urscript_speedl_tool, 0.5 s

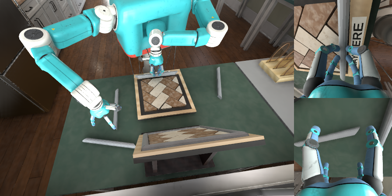R -224 559 310, 2 99 14, -82 10 -57, 126, tips 0 -73 123, 73 0 123, 0 72 123, -73 0 123. L 29 569 603, 2 99 -13, -76 10 64, 24, tips 0 18 123, 19 0 123, 0 -19 122, -19 0 123. Base. Camera 629, -4 81 59, 100 5 0

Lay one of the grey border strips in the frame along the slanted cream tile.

speedl(in_tool([-0.001, 0.001, 0.000, 0.00, 0.00, 0.00]), a=5) # right
rq_move(0) # right
set_thumb([0.000, 0.000, 0.000]) # right
set_index([0.000, 0.000, 0.000]) # right
set_middle([0.000, 0.000, 0.000]) # right
set_ring([0.000, 0.000, 0.000]) # right
speedl(in_tool([0.001, 0.000, 0.000, 0.00, 0.02, 0.02]), a=5) # left
rq_move(237) # left
set_thumb([0.000, 0.000, 0.000]) # left
set_index([0.000, 0.000, 0.000]) # left
set_middle([0.000, 0.000, 0.000]) # left
set_ring([0.000, 0.000, 0.000]) # left
set_base([0.000, -0.004, 0.098])
